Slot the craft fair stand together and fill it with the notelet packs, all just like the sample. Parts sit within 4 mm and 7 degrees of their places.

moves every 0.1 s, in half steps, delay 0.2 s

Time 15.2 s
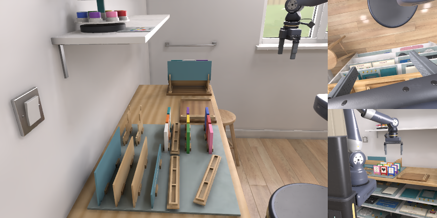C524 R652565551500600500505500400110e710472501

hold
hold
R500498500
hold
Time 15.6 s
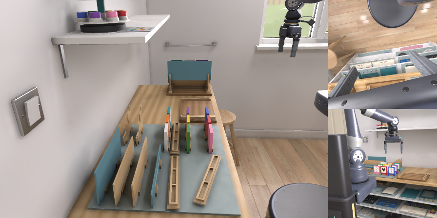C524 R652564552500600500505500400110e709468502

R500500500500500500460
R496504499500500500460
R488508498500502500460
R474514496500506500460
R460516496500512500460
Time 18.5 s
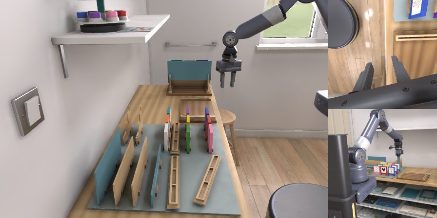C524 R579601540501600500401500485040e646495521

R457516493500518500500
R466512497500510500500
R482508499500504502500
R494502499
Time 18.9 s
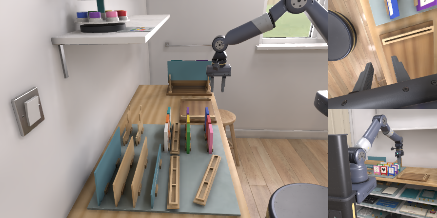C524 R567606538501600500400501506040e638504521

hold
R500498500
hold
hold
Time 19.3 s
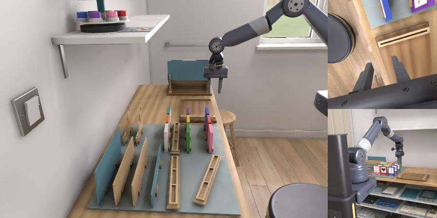C524 R564607538500600500400500508040e636507521

hold
hold
R504496501
hold
R504498501
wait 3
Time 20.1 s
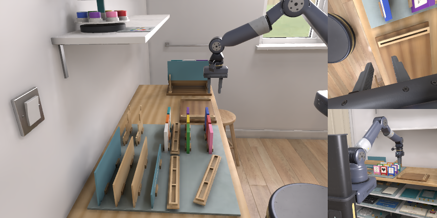C524 R564607538500600500400500508040e636506521

B504502500
B512506500
B523511500
B532516500
R498500498 B540519500
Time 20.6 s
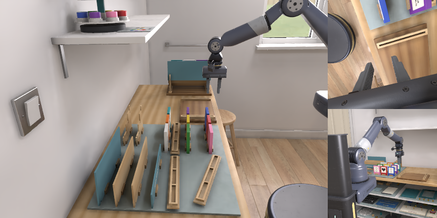C524 R562607536500600500400500508040e634506520

B547522500
B552525499
B556528499
B559529500
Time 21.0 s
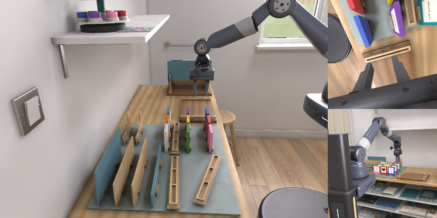C524 R543607527500600500400500508040e618506511

B560529500
B561529500
B558528500
B555526500
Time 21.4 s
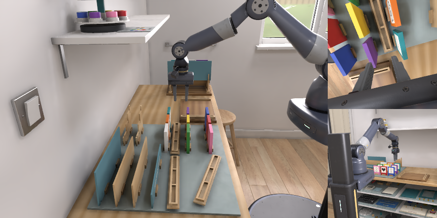C524 R518607513500600500400500508040e593506497

B549524499
B542521499
B535517500
B527512500
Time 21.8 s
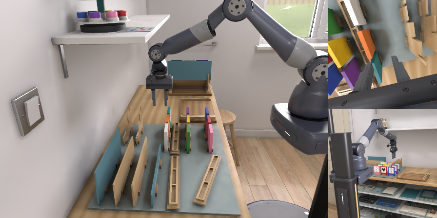C524 R495607501500600500400500508040e570506485

B518508500
B508504500
hold
hold
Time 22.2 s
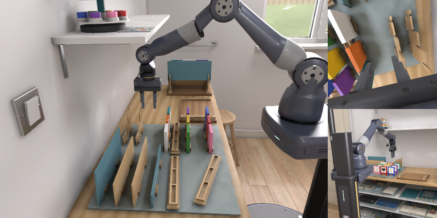C524 R485607495500600500400500508040e558506479

hold
hold
hold
hold
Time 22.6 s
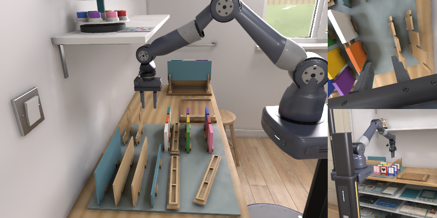C524 R486607496500600500400500508040e557506478

R498510500500500500479
R492522501
R475534502
R461540504
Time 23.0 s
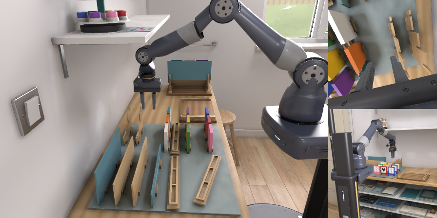C524 R485609495500600500400500508031e557507478

R455542503
R457538503502498502500
R471530502
R486520502
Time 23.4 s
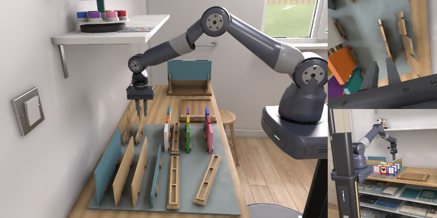C524 R476617496500600500400500508019e550518479

R496508501500500500500
hold
hold
R502516498
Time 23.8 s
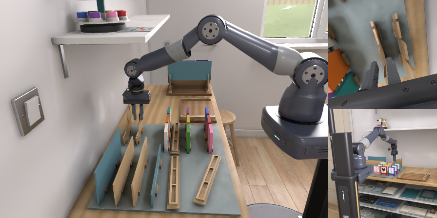C524 R473621496500600501400500507019e547525480

R502534498
R502538498
R502528500
R502520500
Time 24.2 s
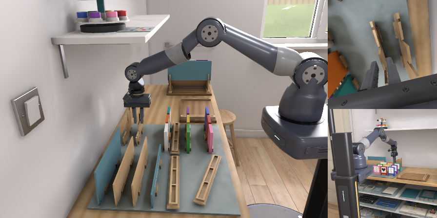C524 R473626496500600501400500507019e546527480

R502514500
hold
R502500500
R502498500500500500481
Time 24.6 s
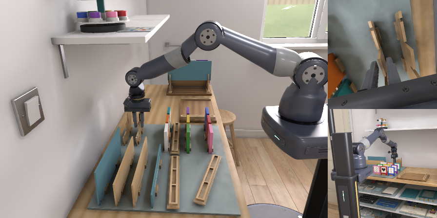C524 R473630496500600501400500507019e545530480

hold
hold
hold
hold
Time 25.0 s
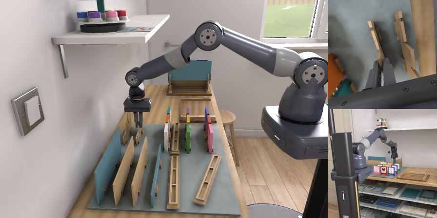C524 R473630496500600501400500507004e545530480

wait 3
R502478500
R502456500
R503448505
R506456513
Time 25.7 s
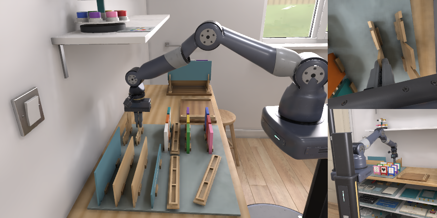C524 R473629496500600501400500507003e545529480

R509462534500496500500
R516470553500490500500
R523476574500480500500
R529482588500470500500
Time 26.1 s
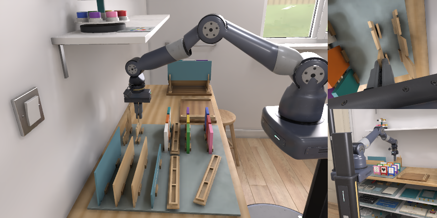C524 R474619500500600501400500506003e548524481

R530488592500466500500
R532490590502464500500
R534494590502464500500
R538494591502464500500
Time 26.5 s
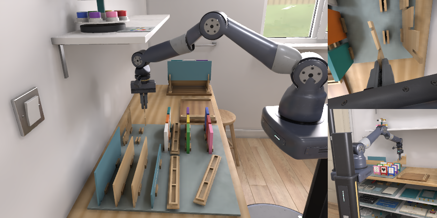C524 R479615518500600500401500486003e552522490

R539498587500464498500
R543500588502464500500
R547502586502464500500
R550500583502464500500
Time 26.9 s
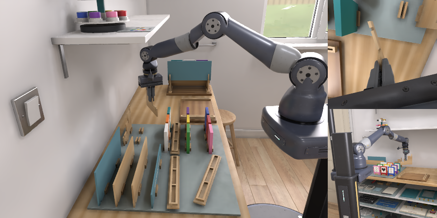C524 R486615538499600501409500460003e556523500

R554502579500464500500
R559502576500464500500
R565504575502464500500
R568504571502464500500
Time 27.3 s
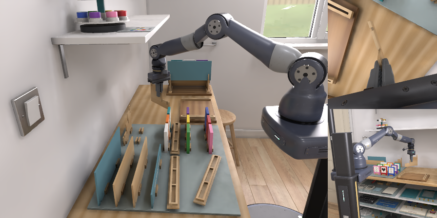C524 R496616556499600501423500436003e561525510

R571504566502466500500
R573504562502466500500
R576504559500464500500
R578504559500462500500
